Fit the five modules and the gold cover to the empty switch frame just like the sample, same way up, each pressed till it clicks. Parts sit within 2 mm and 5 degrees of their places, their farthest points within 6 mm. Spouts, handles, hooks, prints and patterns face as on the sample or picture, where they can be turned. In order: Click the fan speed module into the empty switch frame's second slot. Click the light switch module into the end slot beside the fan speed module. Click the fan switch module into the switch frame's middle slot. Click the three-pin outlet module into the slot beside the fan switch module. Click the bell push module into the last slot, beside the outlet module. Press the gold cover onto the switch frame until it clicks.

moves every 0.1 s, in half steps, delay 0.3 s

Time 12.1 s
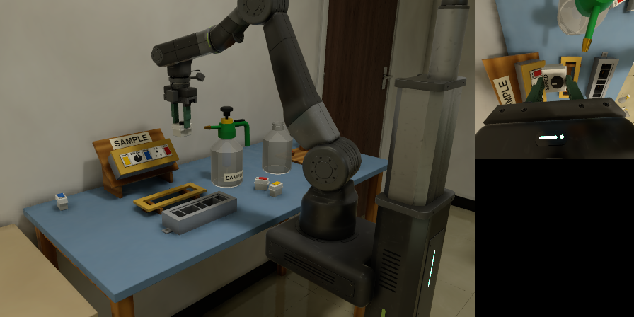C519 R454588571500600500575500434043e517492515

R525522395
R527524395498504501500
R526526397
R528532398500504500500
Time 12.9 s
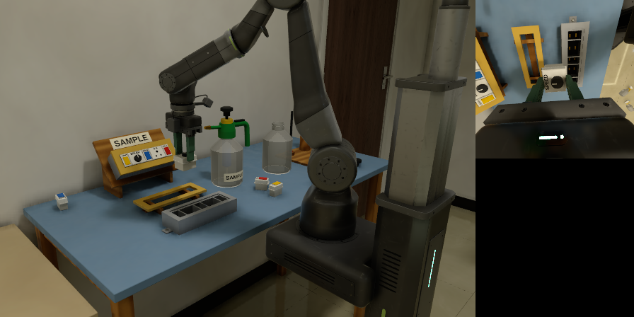C519 R463601525500600501570500429043e529484495

R510556472
R505542489
R502528499
R502512501
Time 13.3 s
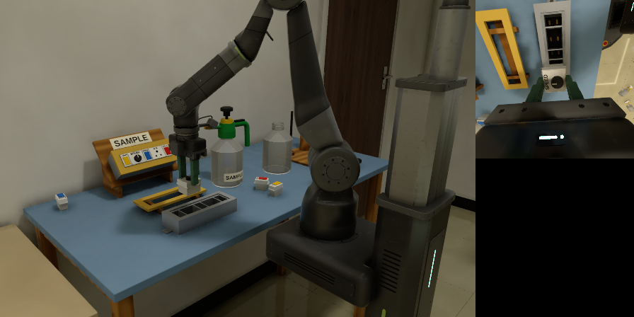C519 R467614513501600500570500428043e524486492

R502502501
hold
hold
hold
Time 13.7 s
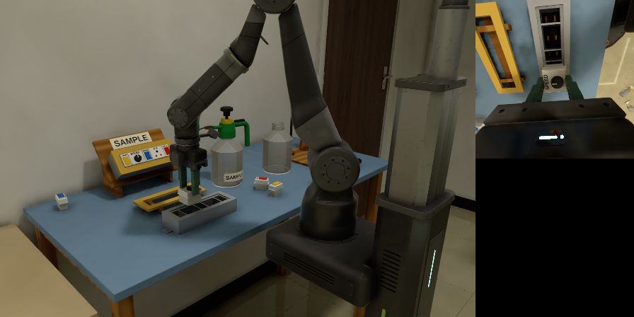C519 R467617513501600500570499428043e521487492

hold
R501500502
R503502503
R503500503
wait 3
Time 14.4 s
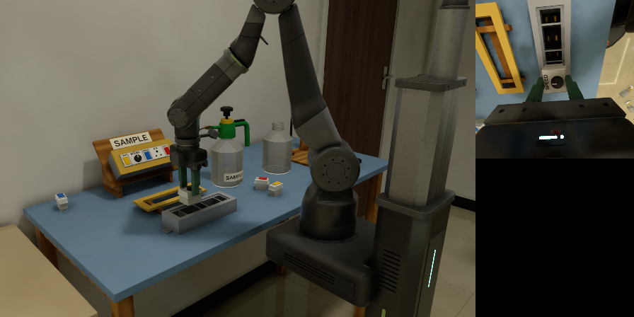C519 R467618513501600500570499428043e520487492

R501504498499502502500
R499510496
R501514498
R500512500
R502506501
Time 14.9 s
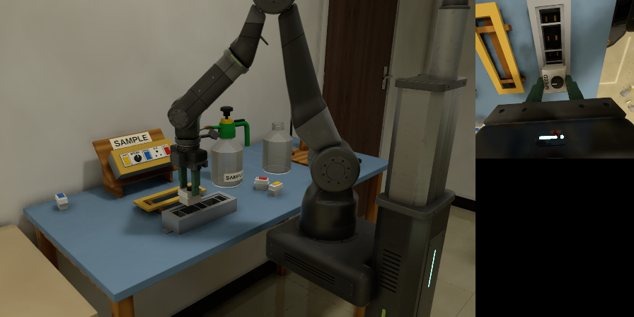C519 R467619513500600500569500428043e520487492

hold
hold
hold
R501506498
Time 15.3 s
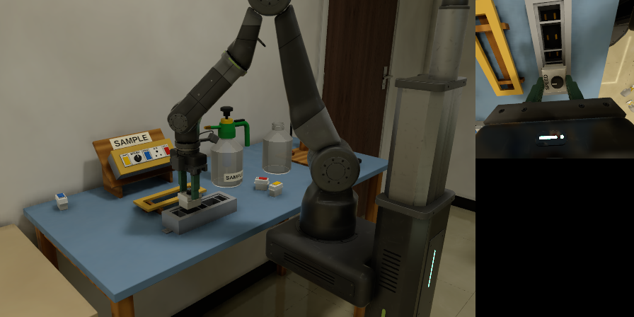C519 R467621513500600500569500428043e518488493

R501514498
R502522501
R502526501
R502530501
R502530501
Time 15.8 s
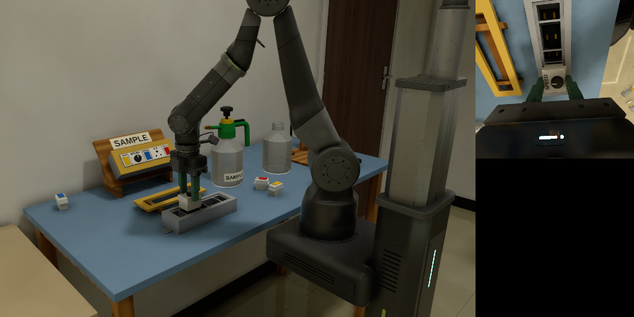C519 R466623513500600500569500428043e515489493

R502528501
R502526499
R502522499499500502500
hold
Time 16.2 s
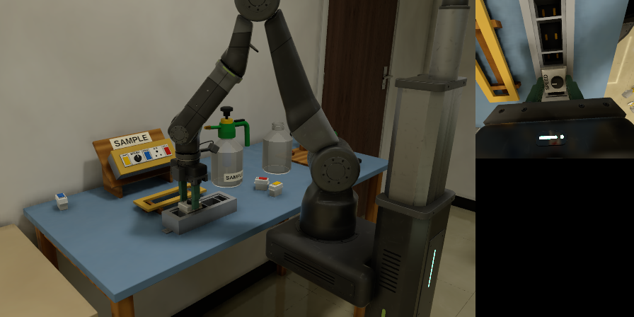C519 R466630513500600500569500428043e510492493

hold
R502510499
R502498499
R502496499
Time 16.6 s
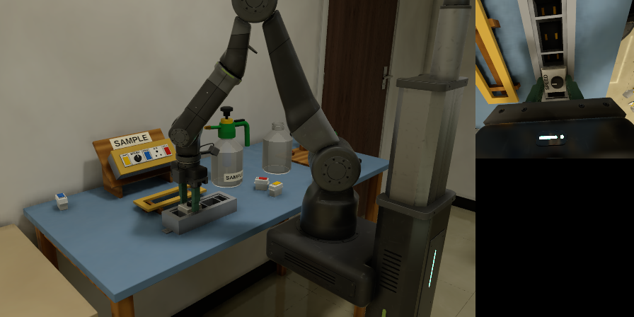C519 R466630513499600500569500428043e509492493

hold
hold
R502498501
hold
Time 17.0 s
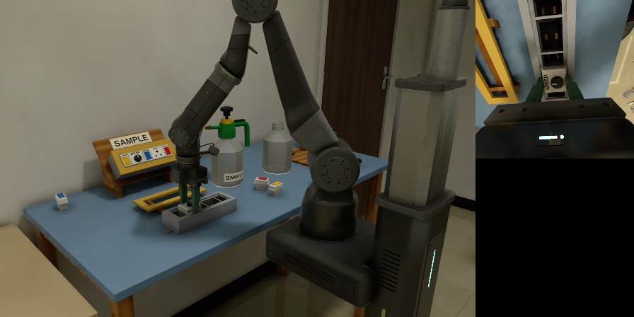C519 R466630513499600499569500428043e510492493

hold
hold
R502498499500500500514
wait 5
R502498501500498500505
